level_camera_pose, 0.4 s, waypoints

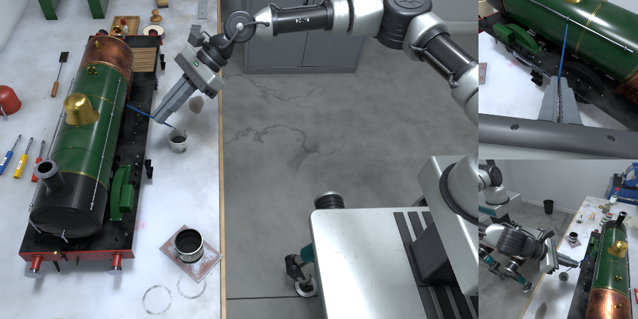R -174 660 632, -67 60 -43, -54 -1 84, 4. Camera 811, 2 79 61, 100 -2 0
R457665408433560457446499584004

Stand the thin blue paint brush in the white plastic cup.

R458670411425553461454501589005
